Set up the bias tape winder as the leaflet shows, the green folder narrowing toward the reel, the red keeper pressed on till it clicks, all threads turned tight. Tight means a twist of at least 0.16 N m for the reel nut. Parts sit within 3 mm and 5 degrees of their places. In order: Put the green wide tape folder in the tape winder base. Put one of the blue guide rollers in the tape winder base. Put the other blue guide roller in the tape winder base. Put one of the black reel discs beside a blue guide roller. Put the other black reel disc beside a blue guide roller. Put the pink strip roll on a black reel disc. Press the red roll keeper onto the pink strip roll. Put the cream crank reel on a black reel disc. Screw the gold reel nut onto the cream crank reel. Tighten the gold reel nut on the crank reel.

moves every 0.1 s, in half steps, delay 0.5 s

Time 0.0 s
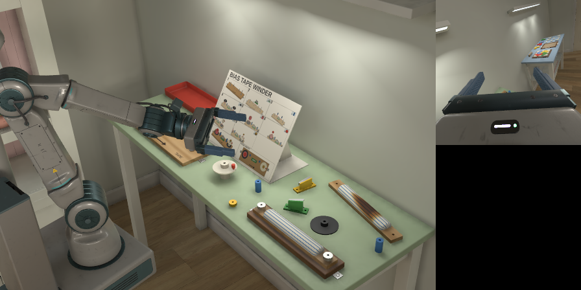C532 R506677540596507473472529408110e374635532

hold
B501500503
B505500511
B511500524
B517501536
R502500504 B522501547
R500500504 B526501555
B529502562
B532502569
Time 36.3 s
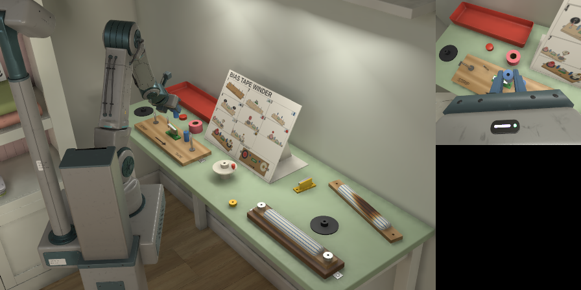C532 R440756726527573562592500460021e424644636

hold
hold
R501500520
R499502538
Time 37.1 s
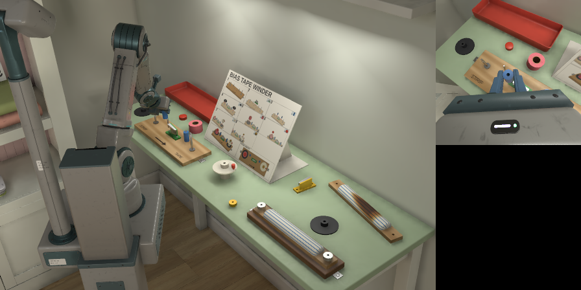C532 R431760735521572566596500471021e425648642

R500520510
R500516502
R500514498
R500514498
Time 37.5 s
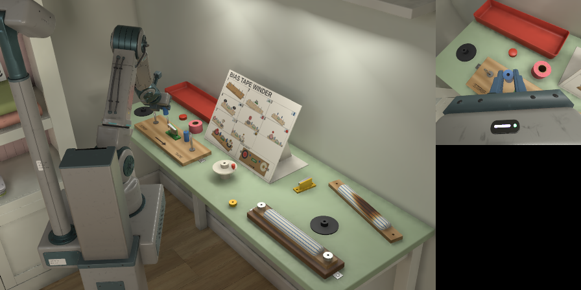C532 R431762745521572566596500470021e423652648

R500520500
R500534500
R500552500
R500568500
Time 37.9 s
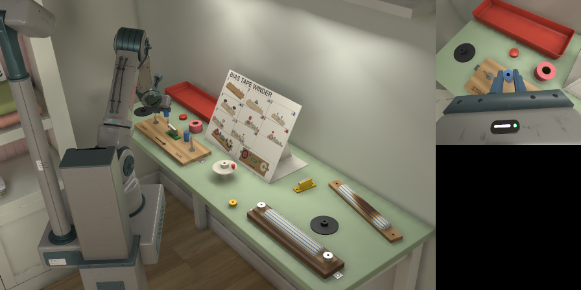C532 R431766746521572566596500470021e425655651

R502572502
R498546502
R496532500
R496528500
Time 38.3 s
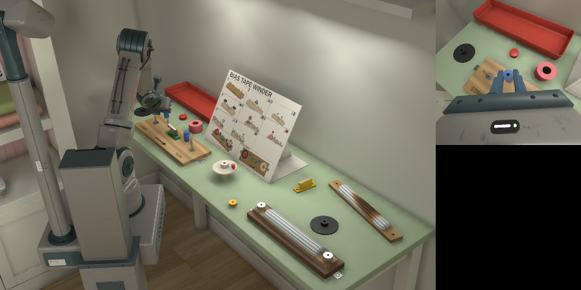C532 R431767745522570568595499470022e428657653

hold
hold
hold
R496510500
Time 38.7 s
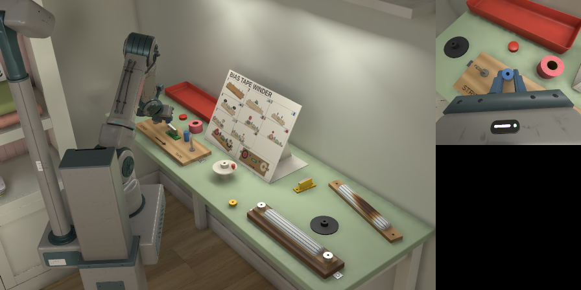C532 R431777746521572566595500470021e431663657

R496516500
R496520500
R496522500
hold
hold
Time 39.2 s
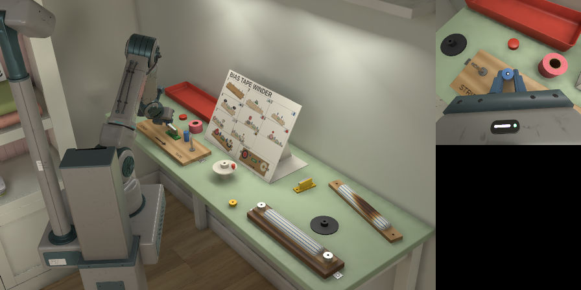C532 R431779746521572566595500470021e431664658

hold
R496504498500500500517
hold
hold
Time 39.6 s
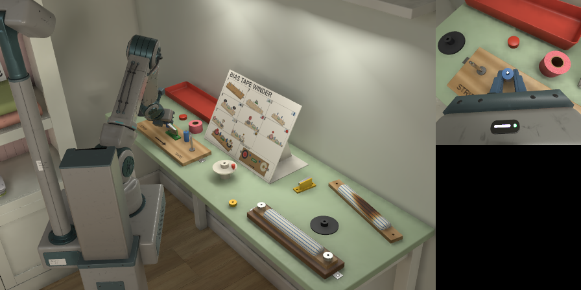C532 R431781746521572566595500470021e432666660

R500500500
R500484502
R500458504
R496434514502500500504
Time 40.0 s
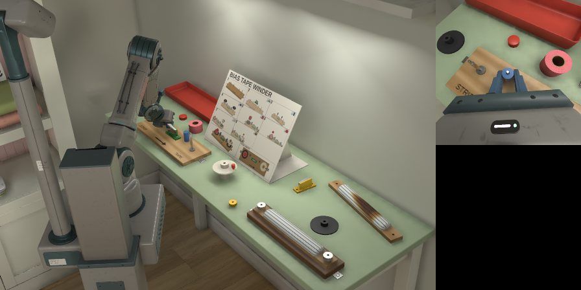C532 R431782746521572566595500470038e432666660

R491422530504502498500
R478432553504504498510
R459460573504502500500
R445492580502502500504e447532540
